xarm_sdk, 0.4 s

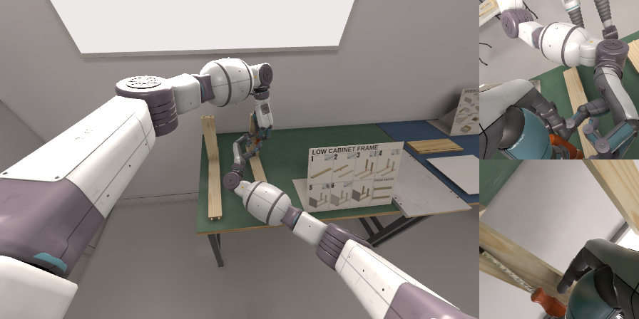R 798 -53 990, 58 -76 28, 72 64 26, 23, tips 22 28 153, 23 88 154, 8 54 92. L 792 -66 1035, 30 6 -95, 85 43 29, 11, tips 21 -44 153, 34 -71 154, 9 -79 154. Base. Head 2 46. Camera 125 2 1538, 69 3 -72, 4 -100 0
right.set_servo_cartesian([797.5, -53.1, 989.9, 43.0, 67.5, -7.4])
right.set_gripper_position(165)
right.move_thumb(21.5, 27.7, 152.8)
right.move_index(22.7, 88.4, 154.2)
right.move_middle(8.5, 54.0, 92.4)
left.set_servo_cartesian([792.1, -66.0, 1035.1, 163.0, 4.4, 115.6])
left.set_gripper_position(80)
left.move_thumb(21.0, -43.8, 152.7)
left.move_index(34.0, -71.4, 154.3)
left.move_middle(8.7, -79.3, 153.8)
base.move(0.0, 0.0, 0.0)
head.move(2.1, 45.9)

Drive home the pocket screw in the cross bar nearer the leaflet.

right.set_servo_cartesian([779.9, -30.5, 993.3, 43.1, 67.5, -7.5])
right.set_gripper_position(176)
right.move_thumb(21.6, 26.6, 152.8)
right.move_index(21.7, 89.4, 154.2)
right.move_middle(8.4, 54.0, 92.5)
left.set_servo_cartesian([788.3, -65.8, 1045.4, 162.9, 4.4, 115.6])
left.set_gripper_position(0)
left.move_thumb(24.9, -71.9, 141.6)
left.move_index(30.9, -57.3, 149.0)
left.move_middle(8.3, -66.2, 148.8)
base.move(0.1, 0.1, 0.0)
